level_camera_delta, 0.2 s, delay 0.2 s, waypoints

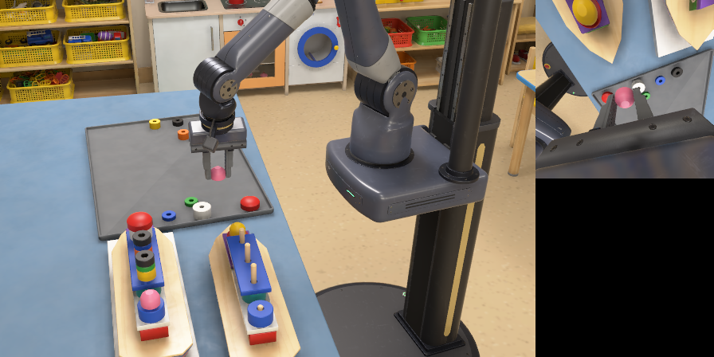R -104 699 1204, -4 98 17, -98 0 -20, 31. Base. Camera 865, 0 51 86, 100 0 0

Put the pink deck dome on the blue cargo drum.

R531473381499500500489 B500499500
